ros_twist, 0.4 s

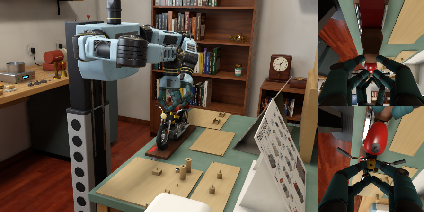R 342 -80 979, 3 -13 -99, 97 25 0, 14, tips 19 -14 129, 19 15 130, -19 5 126, -19 -4 126. L 338 46 972, 1 -62 -79, 100 1 1, 22, tips 18 19 130, 19 -20 130, -19 -13 128, -19 13 128. Base. Camera 803 -1242 1370, -38 88 -29, 91 40 2

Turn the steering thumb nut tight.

right_twist: {linear: {x: -0.002, y: -0.001, z: 0.000}, angular: {x: -0.01, y: 0.00, z: -0.19}}
right_gripper: {position: 0.000}
right_thumb: {thumb_x: 0.000, thumb_y: 0.000, thumb_z: 0.000}
right_index: {index_x: 0.000, index_y: 0.000, index_z: 0.000}
right_middle: {middle_x: 0.000, middle_y: 0.000, middle_z: 0.000}
right_ring: {ring_x: 0.000, ring_y: 0.000, ring_z: 0.000}
left_twist: {linear: {x: 0.000, y: 0.000, z: 0.000}, angular: {x: 0.00, y: 0.00, z: 0.00}}
left_gripper: {position: 0.007}
left_thumb: {thumb_x: 0.000, thumb_y: 0.000, thumb_z: 0.000}
left_index: {index_x: 0.000, index_y: 0.000, index_z: 0.000}
left_middle: {middle_x: 0.000, middle_y: 0.000, middle_z: 0.000}
left_ring: {ring_x: 0.000, ring_y: 0.000, ring_z: 0.000}
cmd_vel: {linear: {x: 0.000, y: 0.000}, angular: {z: 0.000}}
